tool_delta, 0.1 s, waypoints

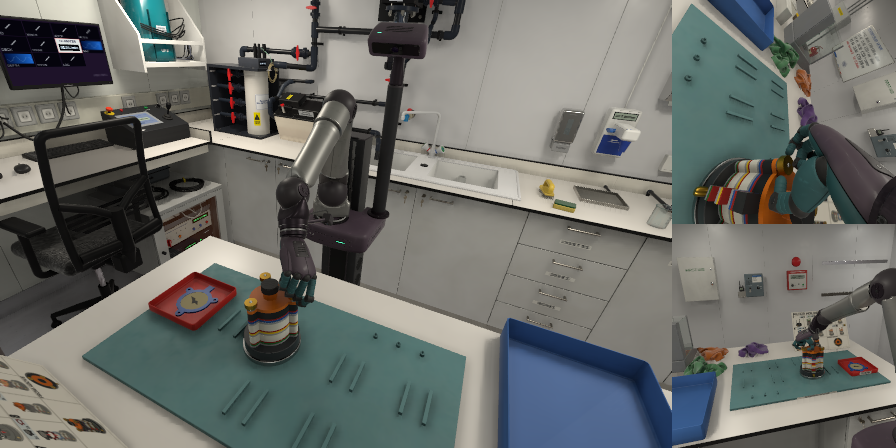R -70 498 559, -30 94 -18, 54 1 -84, 19, tips 17 23 106, 17 71 107, 6 43 74, -10 40 66, -21 39 60. Base. Camera 661, 3 47 88, 100 -6 0

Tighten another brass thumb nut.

R499501499497501494499t500499500i500500500m500500500r500500500l500500500 B500500500
